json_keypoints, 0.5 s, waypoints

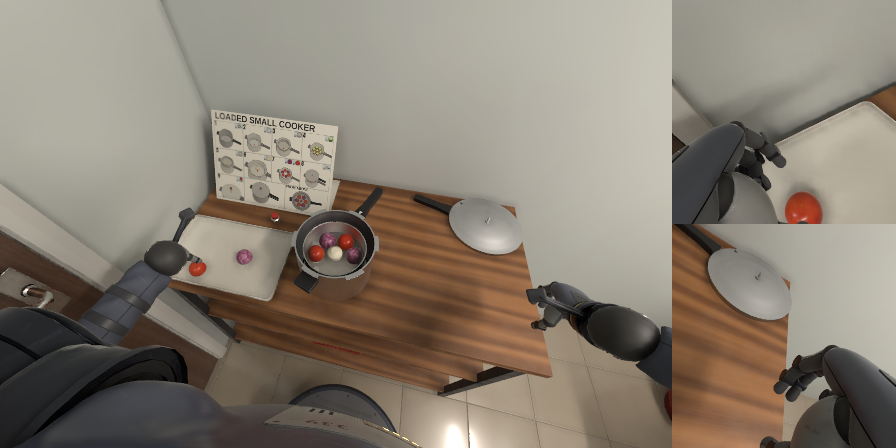R 437 -361 132, -1 0 -100, 96 -27 -1, 42, tips 14 18 124, 24 75 126, 7 76 125, -10 40 66, -21 39 59. L 374 522 81, 34 0 -94, -2 -100 0, 38, tips 15 -10 124, 15 -83 125, 6 -43 74, -10 -41 66, -22 -39 59. Base. Camera 122 20 726, 58 16 -80, 26 -96 0
{"right": {"points": [438.4, -360.4, 252.0, 407.3, -352.6, 132.2, 467.4, -369.1, 131.7], "thumb": [14.5, 17.8, 124.0], "index": [23.9, 74.9, 125.5], "middle": [6.5, 75.5, 125.1], "ring": [-9.8, 40.1, 65.8], "little": [-21.0, 39.2, 59.3]}, "left": {"points": [332.9, 522.6, 194.0, 373.7, 493.0, 81.3, 374.8, 551.2, 81.4], "thumb": [15.1, -10.0, 124.4], "index": [15.4, -83.1, 125.3], "middle": [6.2, -43.3, 74.0], "ring": [-9.9, -40.6, 65.9], "little": [-21.6, -39.1, 59.2]}, "base": [0.0, 0.0, 0.000]}

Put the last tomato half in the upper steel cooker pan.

{"right": {"points": [438.5, -360.5, 251.9, 407.5, -352.7, 132.1, 467.4, -369.2, 131.7], "thumb": [14.6, 17.8, 124.0], "middle": [6.5, 74.9, 125.0], "ring": [-9.9, 40.0, 65.8], "little": [-20.8, 39.3, 59.4]}, "left": {"points": [332.9, 523.0, 131.8, 373.8, 492.8, 19.3, 374.9, 550.9, 19.1], "thumb": [15.1, -10.1, 124.4], "index": [15.5, -83.3, 125.3], "middle": [6.3, -43.3, 74.1], "ring": [-9.9, -41.0, 65.2], "little": [-21.4, -39.0, 59.3]}}
